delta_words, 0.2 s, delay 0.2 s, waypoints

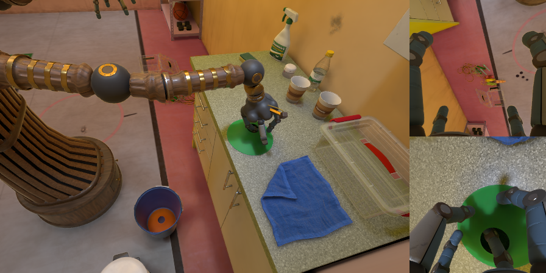R 287 651 577, 40 92 -3, -92 40 6, 17, tips 0 -20 179, 58 0 179, 0 16 179, -58 0 179. L -453 514 1303, 20 98 -1, -71 14 -69, 195, tips 0 110 179, 110 0 179, 0 -110 179, -110 0 179. Camera 1607, 6 78 63, 100 -7 0

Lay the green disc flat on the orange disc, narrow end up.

R right 1 tipaway 0 close 13t500508499i500500500m500494499r500500500 L up 1 tipaway 0
